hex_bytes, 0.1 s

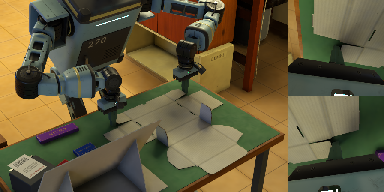R -131 1131 1580, -1 100 0, -78 -1 -62, 0. L 181 1131 1827, 1 100 0, -79 1 -62, 0. Base. Camera 1145, 0 54 84, 100 0 0

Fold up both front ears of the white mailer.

8077E5800800800800FFF80682480D800800800FE2800800800
